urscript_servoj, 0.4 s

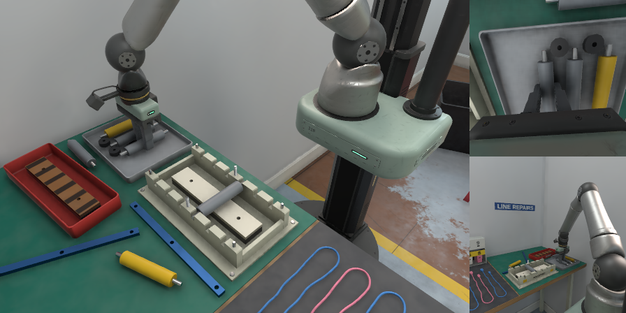R joints 37 37 8 104 -8 40 -25, 485 -258 19, 0 0 -100, 2 -100 0, 23. Torso joints 461. Base. Camera 786 392 539, -52 -57 -64, -73 68 -1
servoj([0.6375, 0.6395, 0.1457, 1.8148, -0.1345, 0.6998, -0.4393])
rq_move(202)
set_torso([0.461])
set_base([0.000, 0.000, 0.0000])

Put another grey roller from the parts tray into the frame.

servoj([0.6300, 0.6026, 0.1507, 1.8214, -0.1276, 0.7295, -0.4322])
rq_move(255)
